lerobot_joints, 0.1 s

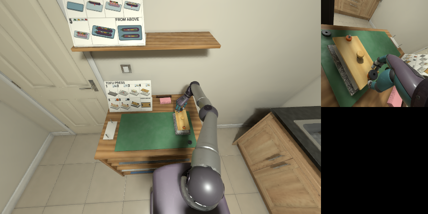R joints 22 99 71 18 -45 97 -126, 652 -66 118, 0 0 -100, -49 87 0, 39, tips 15 20 124, 24 74 126, 6 74 126, -10 40 66, -22 40 59. Torso joints 914. Base. Camera 20 149 934, 63 -3 -77, -5 -100 0
{"j1.pos": 22.4, "j2.pos": 99.1, "j3.pos": 71.5, "j4.pos": 18.3, "j5.pos": -44.7, "j6.pos": 97.0, "j7.pos": -126.2, "grip.pos": 41, "thumb_x.pos": 15.1, "thumb_y.pos": 19.7, "thumb_z.pos": 124.4, "index_x.pos": 24.2, "index_y.pos": 73.8, "index_z.pos": 125.7, "middle_x.pos": 6.3, "middle_y.pos": 73.8, "middle_z.pos": 125.5, "ring_x.pos": -9.8, "ring_y.pos": 40.2, "ring_z.pos": 65.7, "little_x.pos": -21.8, "little_y.pos": 39.6, "little_z.pos": 59.2, "t1.pos": 913.6, "forward.pos": 0.0, "left.pos": 0.0, "turn_left.pos": 0.0}

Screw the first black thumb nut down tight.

{"j1.pos": 22.2, "j2.pos": 99.1, "j3.pos": 71.4, "j4.pos": 18.1, "j5.pos": -44.8, "j6.pos": 97.0, "j7.pos": -126.0, "grip.pos": 37, "thumb_x.pos": 15.2, "thumb_y.pos": 24.7, "thumb_z.pos": 124.4, "index_x.pos": 23.7, "index_y.pos": 70.8, "index_z.pos": 125.8, "middle_x.pos": 6.3, "middle_y.pos": 71.3, "middle_z.pos": 125.5, "ring_x.pos": -9.8, "ring_y.pos": 39.4, "ring_z.pos": 65.7, "little_x.pos": -21.6, "little_y.pos": 39.6, "little_z.pos": 59.3, "t1.pos": 913.6, "forward.pos": 0.0, "left.pos": 0.0, "turn_left.pos": 0.0}
